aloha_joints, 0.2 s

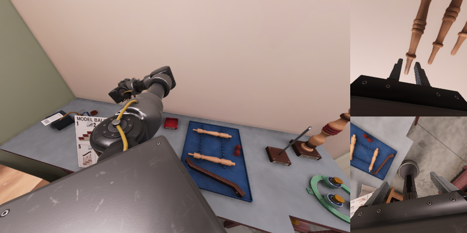R joints 139 14 -102 99 -84 47 172, 444 -104 565, 0 0 -100, 0 -100 0, 110. L joints 87 47 113 96 9 -98 60, 242 897 389, 71 71 0, -71 71 -1, 32. Torso joints 937. Base. Head 60 42. Camera 93 76 757, 37 64 -68, 87 -50 0
[1.516, 0.819, 1.980, 1.673, 0.160, -1.719, 1.048, 0.29, 2.432, 0.248, -1.779, 1.732, -1.467, 0.826, 3.008, 1.00, 0.937, 0.000, 0.000, 0.000, 1.048, 0.739]

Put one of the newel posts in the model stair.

[1.515, 0.820, 1.982, 1.670, 0.160, -1.717, 1.047, 0.30, 2.431, 0.247, -1.779, 1.732, -1.466, 0.825, 3.010, 1.00, 0.938, 0.000, 0.000, 0.000, 1.048, 0.739]
